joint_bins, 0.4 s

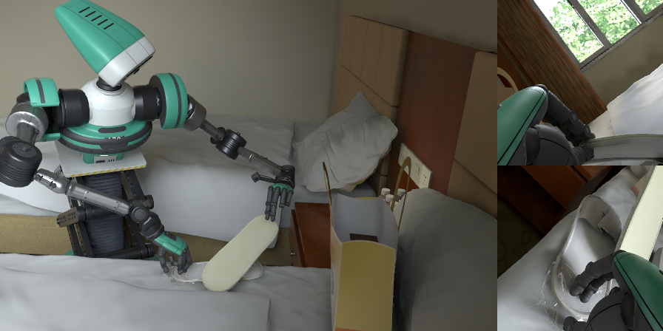R joints 101 22 -113 95 -114 30 -164, 502 71 19, -2 -3 -100, 36 93 -4, 24, tips 15 27 124, 24 66 125, 6 66 125, -10 40 66, -21 39 59. L joints 17 52 6 91 137 -46 -86, 607 334 186, 55 -51 -66, -48 45 -75, 0, tips 15 -35 124, 23 -46 124, 6 -47 126, -10 -43 56, -22 -42 51. Torso joints 68. Camera 1709 -420 819, -81 49 -34, 50 86 5

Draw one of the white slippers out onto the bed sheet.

128 128 128 128 128 128 128 66 128 128 128 128 128 128 128 128 128 128 128 128 128 128 128 117 143 133 158 124 175 152 0 128 128 128 128 128 128 128 128 128 128 128 128 128 128 128 128
